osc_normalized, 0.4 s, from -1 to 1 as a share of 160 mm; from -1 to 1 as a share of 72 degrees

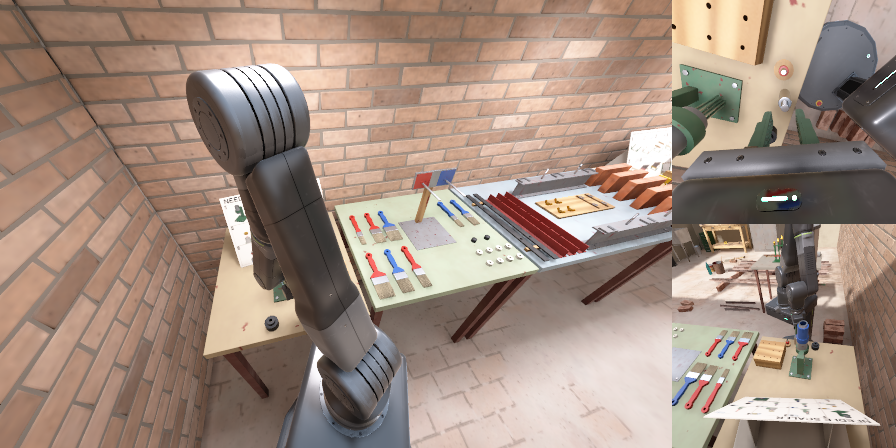R 256 192 111, 0 0 -100, -71 -71 0, 33. Base. Camera -87 17 768, 74 14 -66, 19 -98 0

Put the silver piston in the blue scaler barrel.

[-0.005, -0.003, -0.121, 0.000, 0.000, 0.000, 0.41, 0.000, 0.000, 0.000]
